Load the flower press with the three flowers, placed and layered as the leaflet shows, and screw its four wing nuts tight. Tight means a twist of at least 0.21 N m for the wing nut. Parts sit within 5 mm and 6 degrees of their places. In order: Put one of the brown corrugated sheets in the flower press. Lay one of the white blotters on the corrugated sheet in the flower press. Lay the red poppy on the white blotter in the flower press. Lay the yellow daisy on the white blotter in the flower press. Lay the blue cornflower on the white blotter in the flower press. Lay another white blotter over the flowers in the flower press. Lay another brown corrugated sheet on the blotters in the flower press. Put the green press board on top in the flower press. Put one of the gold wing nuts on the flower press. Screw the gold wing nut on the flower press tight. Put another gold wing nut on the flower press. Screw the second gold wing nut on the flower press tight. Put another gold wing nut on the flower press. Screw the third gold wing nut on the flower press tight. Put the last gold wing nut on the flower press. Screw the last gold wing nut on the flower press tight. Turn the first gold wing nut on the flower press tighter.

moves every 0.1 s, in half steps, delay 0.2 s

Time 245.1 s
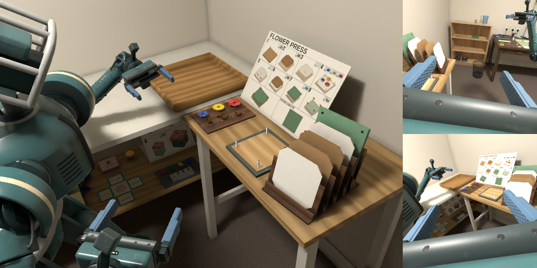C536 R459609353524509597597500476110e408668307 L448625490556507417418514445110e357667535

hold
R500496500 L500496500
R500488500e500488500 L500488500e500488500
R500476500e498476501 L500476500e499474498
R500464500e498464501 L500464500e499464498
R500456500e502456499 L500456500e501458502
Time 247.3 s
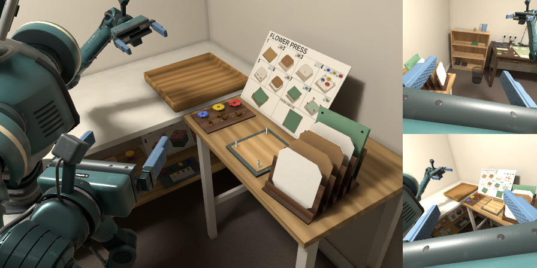C536 R459570353524509597597500476110e409631306 L448587490556507417418514445110e358630536

R500488500 Le494484494
L500498500
hold
hold
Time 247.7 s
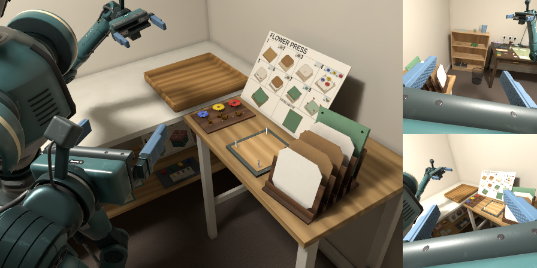C536 R459566353524509597597500476110e408625307 L448583490556507417418514445110e357624534

hold
R508490509498502515460 L519502481503510508500
R519480519496502531460 L539506460507518515500
R530474526495504545460 L553512441513522518500
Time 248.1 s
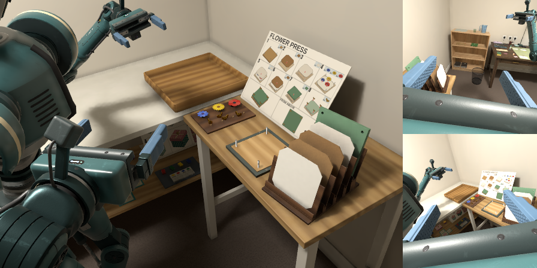C536 R459565353524510597597501476110e408625307 L448583489555507417417514446110e357624535

R536474527496506554460 L556516428516524518500
R537480526495508557460 L549520427514516510500
R537490522495510553460 L536520436505504497500e543424528
R536494520496512550460 L525520438498500489500e529442517
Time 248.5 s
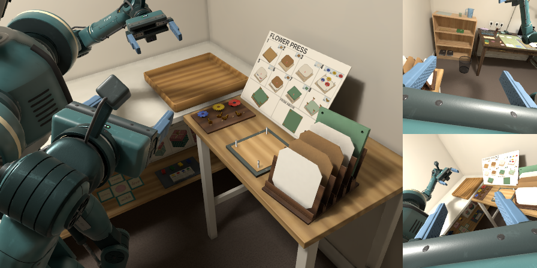C536 R466560359521522595590534472078e410611298 L460586476539522410408507462110e372606549

R539500518497512551460 L525526442492494491500e530474507
R545510517496514554467 L534538448485490498500e534536491
R550518516494516555500 L537546449479490504500e540572478
R555528517491520562500 L536556433486498511500e561584465
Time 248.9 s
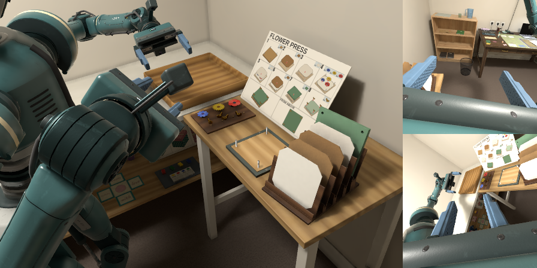C536 R474560363518534592567565463042e414596294 L466592463541518411409511460110e380593553

R562542516489524570500 L536568410495506519500e588580453
R564556512488528571500 L536576391512512523500e612558445
R564566508484530569500 L535584385527514525500
R561576500478534568500 L537588392542510523500
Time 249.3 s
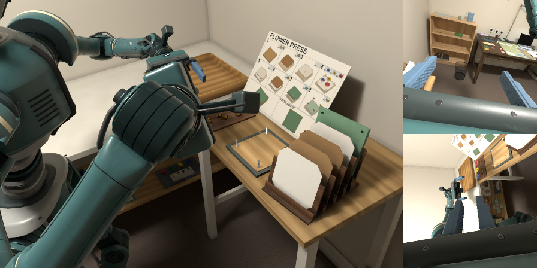C536 R487568366512548587522584451022e426591298 L474605446539516409408498460110e394610546

R557584493475536567500 L540592409553506517500
R550594486473538563500 L539578434551500511500
R545600477469540559500 L530554458541498505500
R537602465465544557500 L516528481524498501500
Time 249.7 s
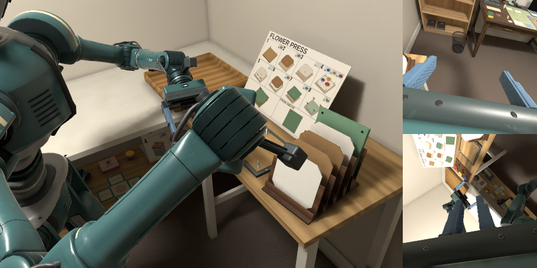C536 R500585366504565576466572439022e435588305 L482624425528549418406496466110e420615531

R530602453462546552500 L506510494
R521604442457546548500
R513602433455546545500 L499500498
R503600421451546539500
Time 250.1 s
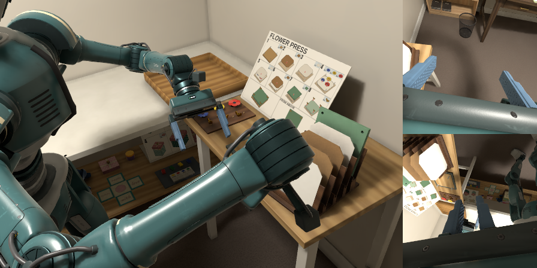C536 R507608357494583555423531444022e441587310 L485630421528561426407500464110e430614523

R493598413447546535500
R484594409444544527500
R477588413445540522500
R475572429455532514500
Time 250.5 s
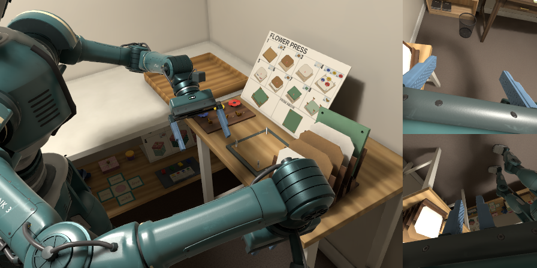C536 R507630339481595525405489471022e444588313 L485630421528561426407500464110e430614523

R478552450468522506500
R488528472481512500500
hold
R500500500
